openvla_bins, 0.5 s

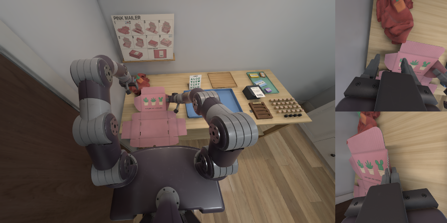R 2 -92 897, -53 -3 85, 85 -2 53, 7. L -255 -173 809, -2 20 98, 100 -5 3, 60. Base. Camera 1619, 0 -52 -85

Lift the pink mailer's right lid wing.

129 149 116 128 128 128 0 128 128 128 128 128 128 164 153 128 128
